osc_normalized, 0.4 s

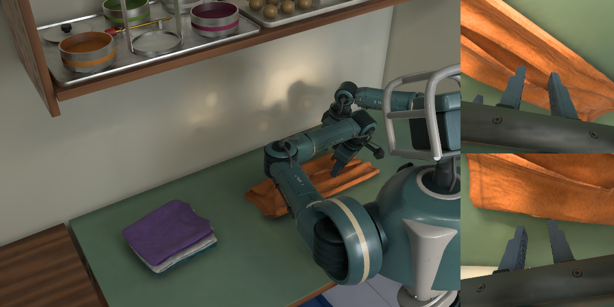R 619 -112 73, 17 13 -98, -51 86 3, 29. L 486 -67 74, 28 12 -95, -50 87 -3, 31. Base. Camera -565 680 1075, 75 -28 -59, -38 -93 -4

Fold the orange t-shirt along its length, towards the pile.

[-0.027, 0.120, -0.012, 0.045, 0.015, -0.337, 0.41, 0.039, -0.198, -0.018, 0.128, -0.045, -0.338, 0.44, 0.000, 0.000, 0.000]
